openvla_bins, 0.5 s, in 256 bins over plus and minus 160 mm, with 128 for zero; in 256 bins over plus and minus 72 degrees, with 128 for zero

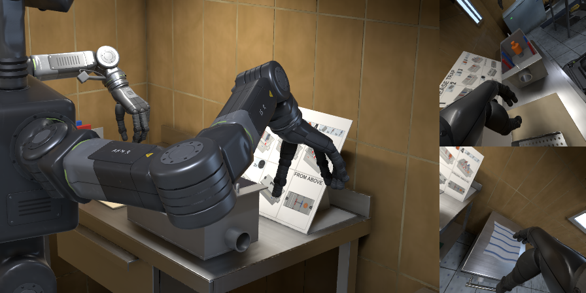R 152 70 1317, -1 96 29, 87 -13 47, 96, tips 15 -12 123, 21 106 124, 4 106 125, -13 107 122, -28 104 102. L -242 -24 1993, -1 96 28, -79 -18 59, 28, tips 15 -25 124, 24 -69 126, 7 -68 126, -10 -40 66, -22 -39 60. Base. Camera 723, 1 -96 -29

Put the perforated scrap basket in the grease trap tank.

128 128 128 128 128 128 255 128 128 128 128 128 128 128 128 128 128 128 128 128 128 128 89 147 192 128 144 133 75 128 128 128 128 128 128 128 128 128 128 128 128 128 128 128 128 128 128
